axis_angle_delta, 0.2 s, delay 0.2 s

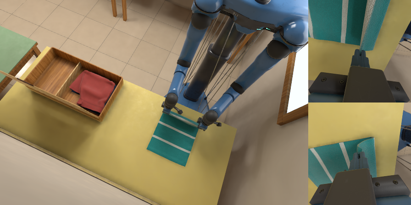R 434 -196 97, 0 0 -100, -100 2 0, 5. L 445 64 105, 1 0 -100, -100 3 -1, 3. Base. Camera 957 -205 1403, -39 -7 -92, -38 92 9

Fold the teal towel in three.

right position: 2.3 -0.1 -2.2; rotation: 0.00 1.00 -0.01 4.3; gripper: 0.0
left position: 2.6 0.0 -2.4; rotation: 0.07 1.00 -0.01 4.3; gripper: 0.0
base: 0.0 0.0 0.0
